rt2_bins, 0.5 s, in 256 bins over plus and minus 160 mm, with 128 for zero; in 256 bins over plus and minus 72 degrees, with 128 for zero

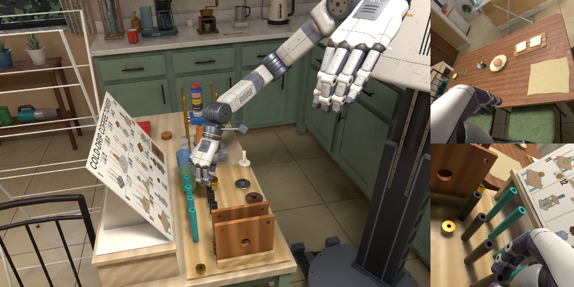R 488 -385 107, 0 0 -100, 94 34 0, 10, tips 16 34 124, 24 59 125, 6 59 125, -10 40 63, -21 39 57. L 539 57 562, 0 0 -100, -100 0 0, 96, tips 15 12 123, 21 -106 124, 4 -106 125, -13 -107 122, -28 -104 102. Base. Camera 999 305 773, -53 -67 -52, -76 64 -5

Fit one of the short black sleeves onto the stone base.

0 115 113 201 127 127 122 255 128 127 128 128 128 128 128 128 128 128 128 125 128 128 126 128 128 128 128 128 128 0 128 128 128 128 128 128 128 128 128 128 128 128 128 128 128 128 128 128
